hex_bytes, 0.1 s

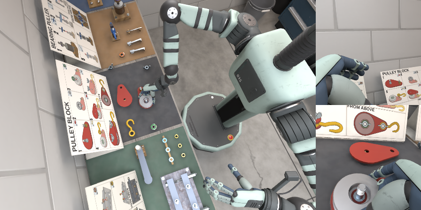R -53 941 323, -19 83 -53, -93 2 37, 52, tips 13 -5 105, 13 82 106, 5 37 53, -9 36 47. L 183 552 -34, -54 52 66, 84 41 37, 81, tips 13 10 103, 18 -89 104, 3 -89 105, -11 -90 102. Base. Camera 957, 1 95 30, 100 -1 0

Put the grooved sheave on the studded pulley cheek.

8008008008008008005237FE7EC7F27FF8247F0800800800800800800800800800800800800000800800800800800800800800800800800800800800800
